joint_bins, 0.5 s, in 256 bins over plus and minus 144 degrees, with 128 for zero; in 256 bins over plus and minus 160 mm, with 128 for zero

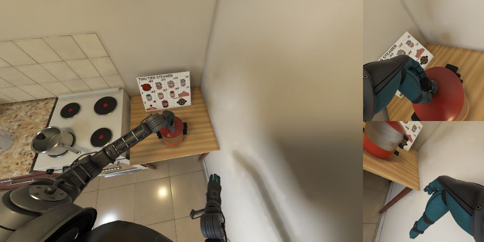R joints -44 15 -27 130 -38 -47 28, 267 -132 988, 16 -15 -98, 97 20 13, 96, tips 15 -12 123, 21 106 124, 4 106 125, -13 107 122. L joints 3 33 -23 115 8 -74 43, 492 238 1054, 0 -1 -100, -99 -16 0, 41, tips 15 -19 124, 23 -75 125, 6 -75 125, -10 -40 66. Torso joints 686. Base. Head 25 63. Camera 217 27 1750, 41 19 -89, 43 -90 0

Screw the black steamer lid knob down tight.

128 128 128 128 128 128 128 255 128 128 128 128 128 128 128 128 128 128 128 128 132 112 128 120 106 107 152 109 128 128 128 128 128 128 128 128 128 128 128 128 128 128 128 128 128 128
